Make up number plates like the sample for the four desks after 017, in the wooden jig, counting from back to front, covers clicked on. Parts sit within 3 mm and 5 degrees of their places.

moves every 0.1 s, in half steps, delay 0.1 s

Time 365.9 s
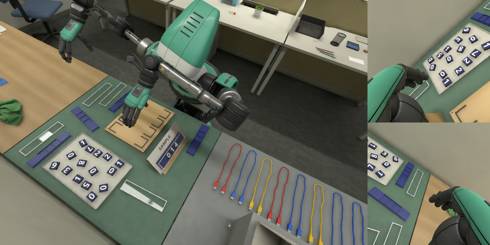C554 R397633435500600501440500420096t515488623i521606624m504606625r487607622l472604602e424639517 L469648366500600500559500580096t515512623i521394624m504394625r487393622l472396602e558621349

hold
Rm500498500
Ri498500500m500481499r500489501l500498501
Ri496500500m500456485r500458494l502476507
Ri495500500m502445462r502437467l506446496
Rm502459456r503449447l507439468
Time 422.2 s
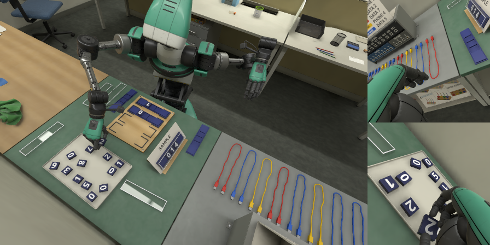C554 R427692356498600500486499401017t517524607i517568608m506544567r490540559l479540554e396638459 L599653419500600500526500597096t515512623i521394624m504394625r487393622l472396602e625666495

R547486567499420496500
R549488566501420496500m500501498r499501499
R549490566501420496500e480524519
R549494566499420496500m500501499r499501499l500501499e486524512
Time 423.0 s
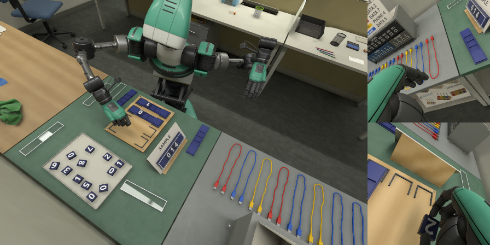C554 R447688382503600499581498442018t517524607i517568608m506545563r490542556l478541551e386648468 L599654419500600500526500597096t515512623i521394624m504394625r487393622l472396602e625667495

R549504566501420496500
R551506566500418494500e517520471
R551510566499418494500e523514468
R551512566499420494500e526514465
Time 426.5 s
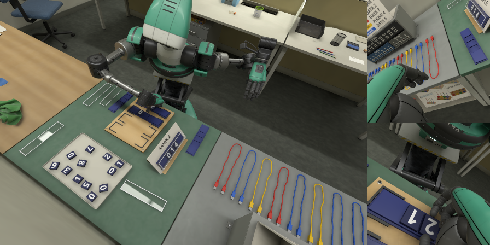C554 R477704422487599506549502587022t517521607i517570608m506545563r490542556l478542551e408656445 L599654419500600500526500597096t515512623i521394624m504394625r487393622l472396602e625666495

Rr500499506l500499503
Rm500500506r500499504l501499505
R500496500m500500505
R500480500m500500505r500500502l500500503
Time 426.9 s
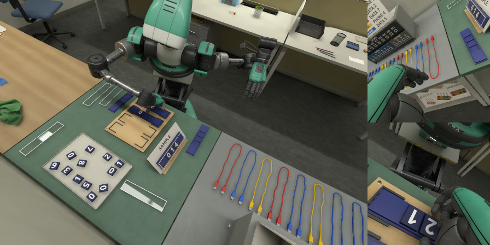C554 R477704422487599506549502587026t516518607i516575608m506544569r490541561l478540555e408656445 L599654419500600500526500597096t515512623i521394624m504394625r487393622l472396602e625666495

R495462503r500500502l500500502
R468454512500500498500r500500502
R437460522497502495500r500500502e442484541
R402476530496502493500r500500502l501500501e417492566
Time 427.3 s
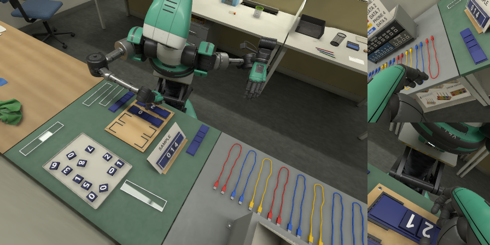C554 R475698422487599506549501587026t516518607i516575608m506544574r490541564l478540558e407654446 L600654419500600500526500597096t515512623i521394624m504394625r487393622l472396602e625666495

R384490537496502491500r500500502e408502585
R374504542496502491500e409512599
R376516541496504491500e419516605
R388526538496504493500e436518598
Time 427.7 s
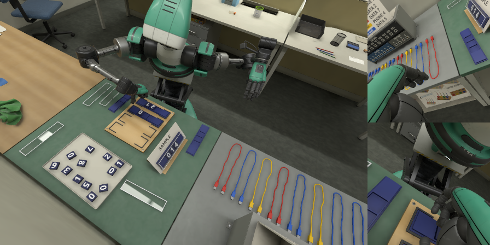C554 R454695429494600502550502587026t516518607i516575608m506544574r490541566l479540559e389653462 L599654419500600500526500597096t515512623i521394624m504394625r487393622l472396602e625667495

R405534532499502494500e453518584
R431532521499500496500
R456526513500500498500
R479514507
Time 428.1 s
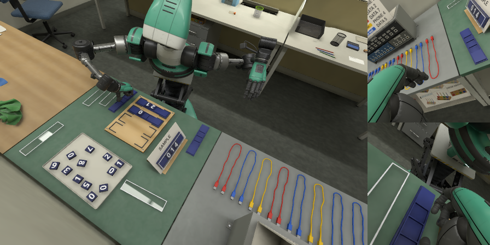C554 R435701435499600500552501586026t516518607i516575608m506544574r490541566l479540559e379657479 L599654419500600500526500597096t515512623i521394624m504394625r487393622l472396602e625667495

hold
hold
hold
R500514498
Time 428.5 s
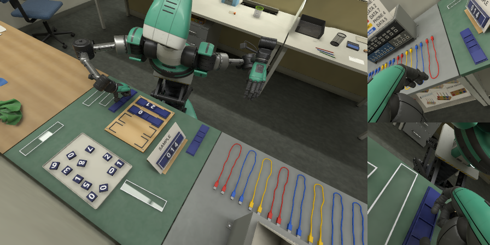C554 R432703436499600500552501586026t516518607i516575608m506544574r490541566l479540559e378658482 L599653419500600500526500597096t515512623i521394624m504394625r487393622l472396602e625667495

R500528498
R500530500
R500520502
R500510502
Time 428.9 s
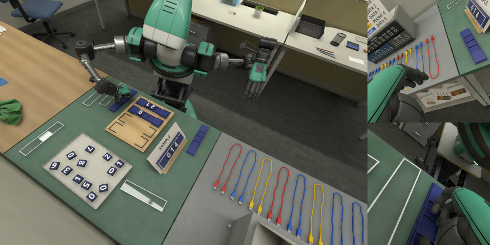C554 R432707436499600500552501586026t516518607i516575608m506544574r490541566l479540559e378659482 L599654419500600500526500597096t515512623i521394624m504394625r487393622l472396602e625667495

R500504500
hold
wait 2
Rt501505500i501495500
hold
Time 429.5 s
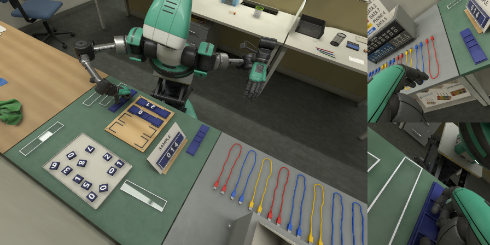C554 R432708436499600500552501586026t516518607i516575608m506544574r490541566l479540559e378659482 L599654419500600500526500597096t515512623i521394624m504394625r487393622l472396602e625667495

Ri501495500
Ri500495500
Rt499497500i500495500
Rt499498499i500498499
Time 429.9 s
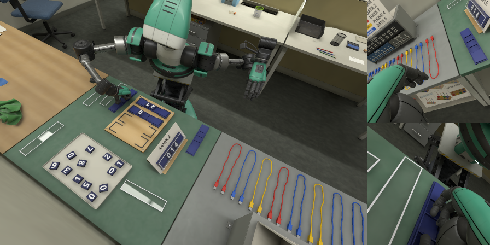C554 R432708436499600500552501586019t517522607i517569608m506544574r490541566l479540559e378659482 L599654419500600500526500597096t515512623i521394624m504394625r487393622l472396602e625667495

Rt500502498i501498498m500500498r500500498l500500499
Rt500504499i500499499m500500497r500500497l500500498
R500488500t500505499i500496499m500500497
R500470502i500494499m500500497r500500497l500500498
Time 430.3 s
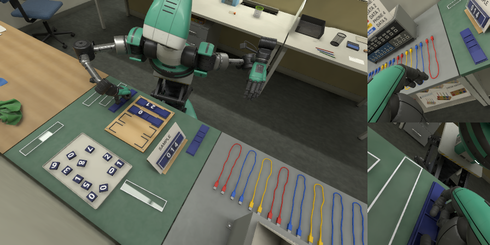C554 R432708436499600500552501586019t516522606i517569607m506544572r490541564l479540558e378659482 L599654419500600500526500597096t515512623i521394624m504394625r487393622l472396602e625667495

R506452492500508500500t500504499i501493498m500500497l500500498
R515442476500524500500t500505498i501491497m500500497r500500497l500500498
R526446456502542500500t500506498m500500497r500501498l501501498e509480479
R535458442502556500500e511480477
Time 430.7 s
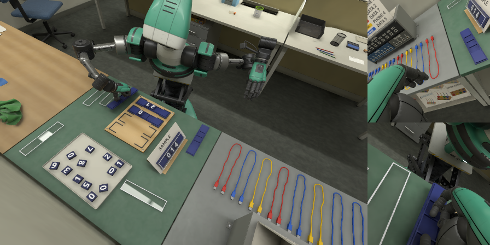C554 R434699433499600500560501580019t517523607i517569608m506544568r490540561l478540555e378657481 L599653419500600500526500597096t515512623i521394624m504394625r487393622l472396602e625667495

R541472434502564500500t500507497i502490496m500500497r500501498l500501498e511484477
R543482432502566500500
R541490432500568500500t500509496i502489495m500501498r500501498l500500498
R541494432500568500500
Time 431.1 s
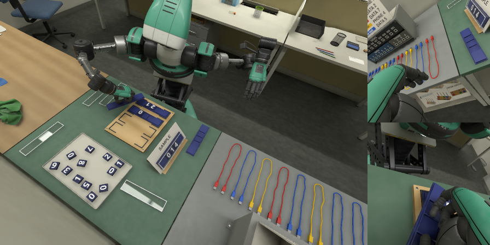C554 R442694420499600502588500547019t517522607i517568608m506544565r490542559l478541553e381654476 L599654419500600500526500597096t515512623i521394624m504394625r487393622l472396602e625667495

R543500432500568500500m500501498r500501498l500501498
R543504432500566500500e510490483
R542508430500566500500e510490483
R542512430500566500500e512488483
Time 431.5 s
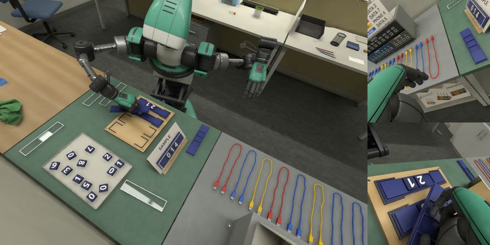C554 R450694406499600503600501503019t517523607i517569608m506545563r490543557l478542551e383654472 L599653419500600500526500597096t515512623i521394624m504394625r487393622l472396602e625667495

R539520435500564500500e514492480
R537522441499558502500
R530526453499548502500
R520526466498534500500
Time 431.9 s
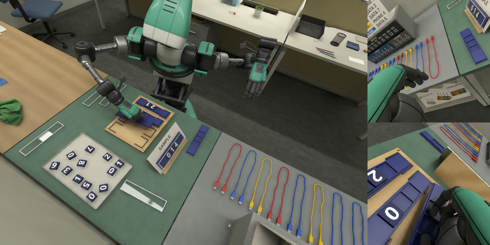C554 R458698394499600504592502462019t517523607i517569608m506545563r490543557l478542551e386651467 L599654419500600500526500597096t515512623i521394624m504394625r487393622l472396602e625666495

R512520481498520500500
R504512493
hold
hold
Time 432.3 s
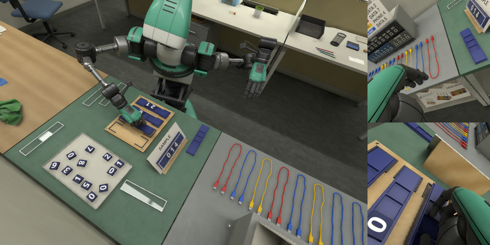C554 R460701390500600504587502451019t517523607i517569608m506545563r490543557l478542551e387651465 L599654419500600500526500597096t515512623i521394624m504394625r487393622l472396602e625667495

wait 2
R500504500495498505500
R498508499490496509500
R498510499490496509500
R498510499
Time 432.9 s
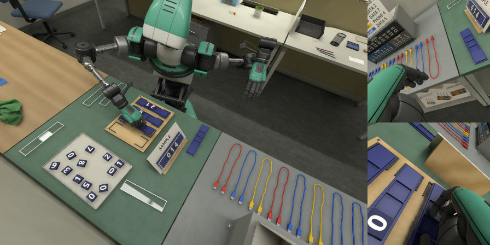C554 R460702390497600500588503452019t517523607i517569608m506545563r490543557l478542551e387651465 L599654419500600500526500597096t515512623i521394624m504394625r487393622l472396602e625667495

R502508500
R504506501
R505502505499500496500
R504502509500500494500
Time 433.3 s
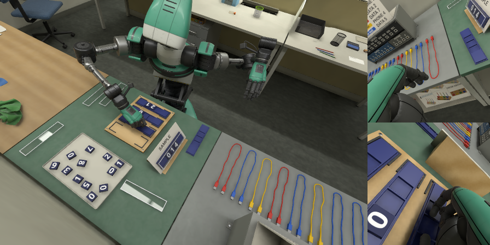C554 R460704389495600498588504452019t517522607i517569608m506545563r490543557l478542551e387652465 L599654419500600500526500597096t515512623i521394624m504394625r487393622l472396602e625667495

R501504506508500490500
R498506499518500489500
R499504496517500492500e507504488
R500500498
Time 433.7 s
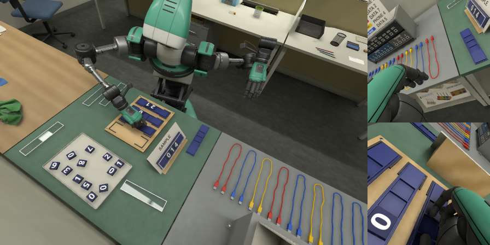C554 R460705391501600503588501452019t517523607i517569608m506545563r490543557l478542551e387654465 L599653419500600500526500597096t515512623i521394624m504394625r487393622l472396602e625667495

hold
hold
hold
Rt500505498i501494498
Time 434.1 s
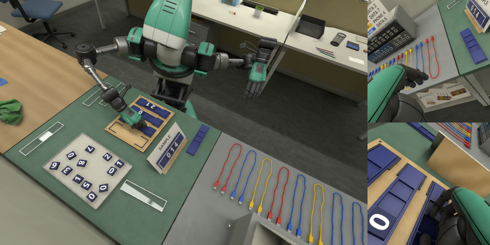C554 R460705390502600507588501452019t517523607i517569608m506545563r490543557l478542551e387653464 L599653419500600500526500597096t515512623i521394624m504394625r487393622l472396602e625667495

Rt500499500i500499500
Ri500501500
Rt500498500i500502500
Rt500497500i500503500
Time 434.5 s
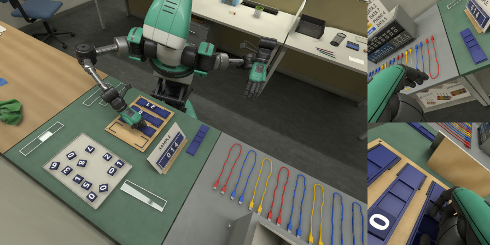C554 R460705390502600507588501452020t517522607i517568608m506545563r490543557l478542551e388653464 L599654419500600500526500597096t515512623i521394624m504394625r487393622l472396602e625667495

R500500500t499497500i499506500m500499505r500499502l501498502
Ri499504499m500498507r500498507l500499502
Rt500500499m500498507l500498505
Rm500500506r500499504l500500504
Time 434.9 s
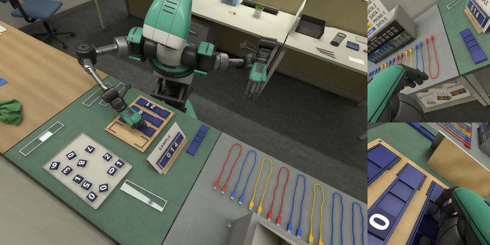C554 R460705390502600507588501452025t516519607i516574608m506544567r490541559l478540553e388653464 L599654419500600500526500597096t515512623i521394624m504394625r487393622l472396602e625667495

Rm500500504r500500502l500499502
R500488500m500500503r500500502l501500502
R498470500l500500502
R485454491500512500500r500500502
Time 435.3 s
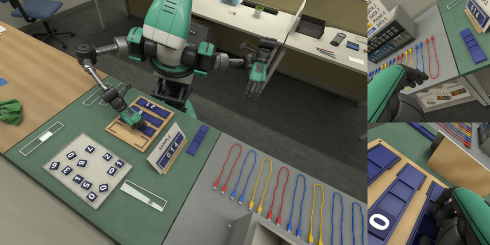C554 R460704390502600507588501452025t517519606i516574607m506543573r490540564l478540556e388653464 L599654419500600500526500597096t515512623i521394624m504394625r487393622l472396602e625667495

R461450475500532502500l500500502
R433456455502552501500e491468521
R411466440502568501500l501499501
R398478431501578504500
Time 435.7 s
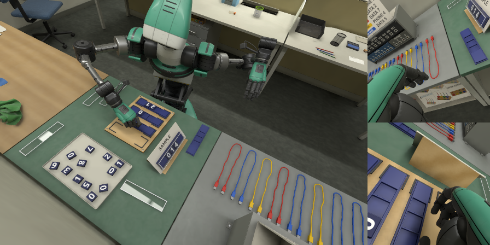C554 R453696386503600507577502437025t517519606i516574607m506543574r490540566l478540559e386649467 L599654419500600500526500597096t515512623i521394624m504394625r487393622l472396602e625667495

R395488427501582506500
R395494427501582506500e508474498
R396498429500582506500
R396500429498582507500
